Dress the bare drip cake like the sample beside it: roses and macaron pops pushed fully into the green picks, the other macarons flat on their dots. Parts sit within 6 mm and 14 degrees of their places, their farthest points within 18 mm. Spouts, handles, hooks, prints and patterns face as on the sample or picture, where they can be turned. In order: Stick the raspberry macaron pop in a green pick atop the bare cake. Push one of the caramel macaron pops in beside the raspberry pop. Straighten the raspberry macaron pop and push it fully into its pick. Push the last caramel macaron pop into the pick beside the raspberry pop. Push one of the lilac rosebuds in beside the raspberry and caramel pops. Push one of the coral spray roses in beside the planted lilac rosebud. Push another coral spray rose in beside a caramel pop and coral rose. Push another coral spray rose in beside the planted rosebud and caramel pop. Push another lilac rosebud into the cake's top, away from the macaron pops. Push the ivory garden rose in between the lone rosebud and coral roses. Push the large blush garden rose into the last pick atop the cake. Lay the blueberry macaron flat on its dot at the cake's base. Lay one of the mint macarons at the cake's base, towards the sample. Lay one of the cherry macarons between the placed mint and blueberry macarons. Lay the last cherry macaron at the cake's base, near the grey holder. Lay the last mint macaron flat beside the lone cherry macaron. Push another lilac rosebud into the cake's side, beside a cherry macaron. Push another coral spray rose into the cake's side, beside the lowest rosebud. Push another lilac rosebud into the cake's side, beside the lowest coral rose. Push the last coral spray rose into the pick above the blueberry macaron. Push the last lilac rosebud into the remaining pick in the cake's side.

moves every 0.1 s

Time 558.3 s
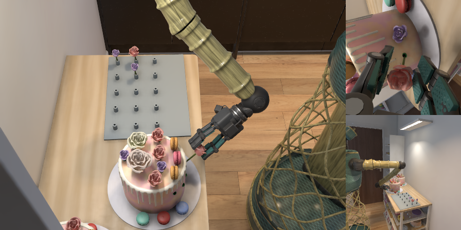C553 R525771416425548454563574475043e493660488

R491506495e501503501
R493506496
R495505497
R496503498
R498501499
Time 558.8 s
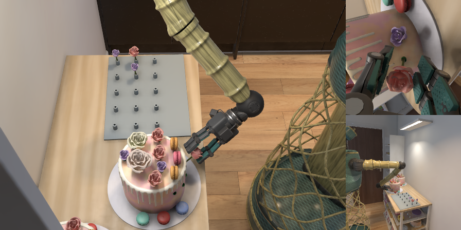C553 R521774414425548454563574475043e493661488

hold
R500500500
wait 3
R500500499
hold
R500500499
hold
hold
R500500499500500500505
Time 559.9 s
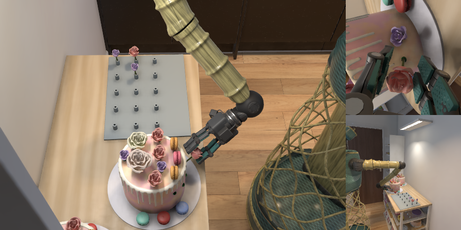C553 R521774414425548454563574475043e493661487

hold
hold
hold
R502498501501501500500
R509493505502502498500
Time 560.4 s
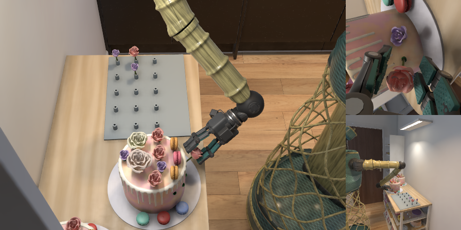C553 R522773414425549455563574475048e493661487

R516488506504503496500
R518484501505504495500e500491496
R515484494506505495500e499492492
R509490494
R503497497502501499500
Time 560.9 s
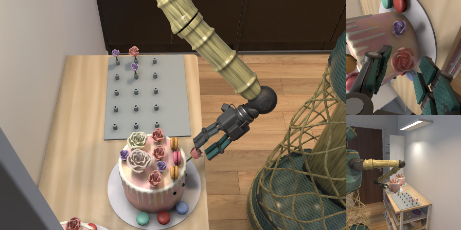C553 R529767414426557464567571477048e493657485

hold
R500499500500500500460
hold
hold
hold
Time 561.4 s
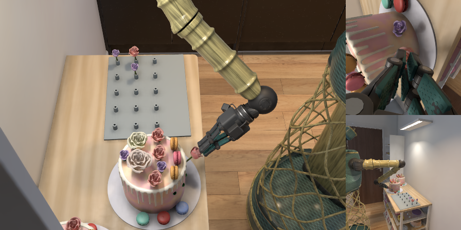C553 R529767414426557464567571477005e493657485

hold
hold
R499501500
R494505497
R488509493
R485511491500500500497
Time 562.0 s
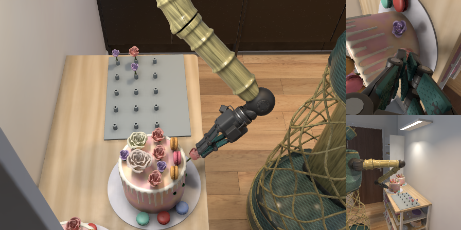C553 R527768413426557464567571477005e493657484

R484512491e500503501
R486510493500500500504
R490508495
R494505497
R496503498500500500497
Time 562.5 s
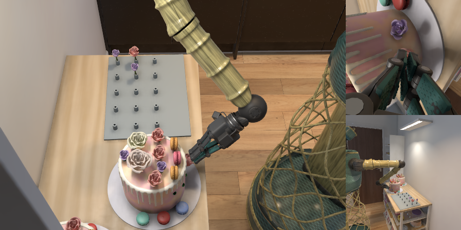C553 R521772410426557464566571477004e493658484

hold
R497502498500500499505
hold
hold
hold
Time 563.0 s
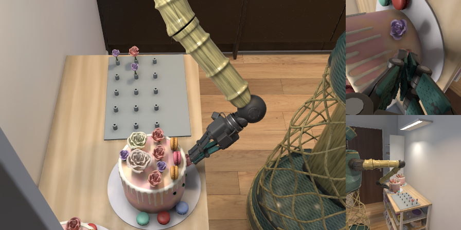C553 R521772410427558464567571477003e493657484

hold
R504497502500499500510
R509493506
R507491513501500498500
R501491521502500496500e500484528
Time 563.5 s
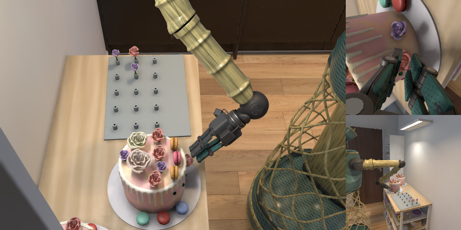C553 R523771412427558464567570477016e493655486

R493492534503499493500e503474549
R486494544504498491500e508466564
R483495547505498489500e514462571
R483495546505498489500
R485494543505498490500
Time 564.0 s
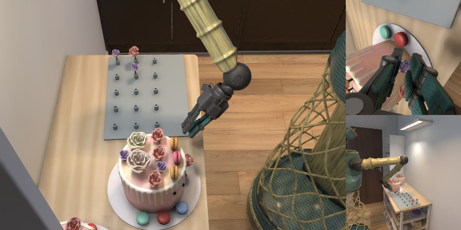C553 R516767435440573467579559485016e498638519

R486495540505498490500e525468556
R486495537504499491500e527475556
R486496535504499492500e525476544
R486496534504498492500e520465521
R483496535505498491500e513446490
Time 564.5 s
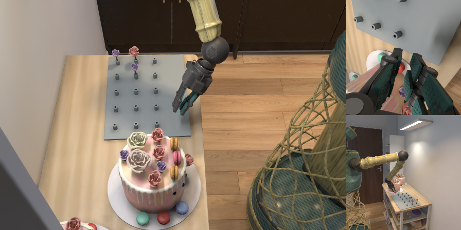C553 R508765457454584471589546491016e512622544

R478496539506498489527e512437475
R474495542506498488500e513444474
R470494544506498488500e511451472
R467495544506498489500e507460466
R465496541506498489500e502468460
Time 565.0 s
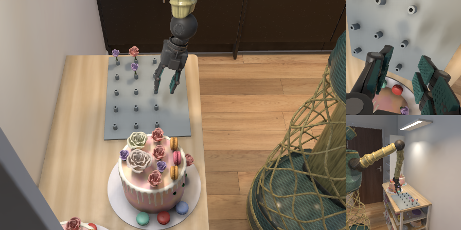C553 R495762477472593476596528498043e518596534

R463495538506498488500
R463495536506498488500
R462496537506497489500e490494456
R462496538506497489500
R464496536505498489500
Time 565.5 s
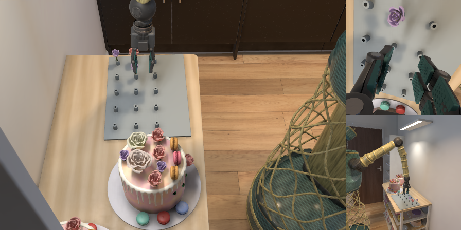C553 R475759498494599484600507504043e515590513

R468498531505498490500
R478503522504499493500
R492509510
R500509502
hold
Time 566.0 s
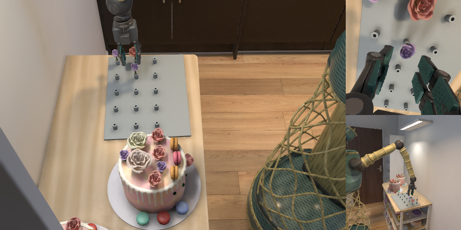C553 R463761510507599490600493506043e510596506

R501500499
hold
hold
R502504499500500501500
R504510498499500502500
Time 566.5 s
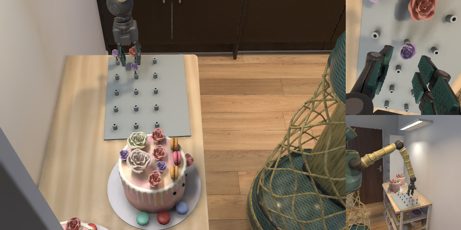C553 R463762510506599490600494506043e510597507

R505519497499500502500
R504527496500500502500e490520504
R503526497e490520502
R503519498500500501500e494514503
R503509499
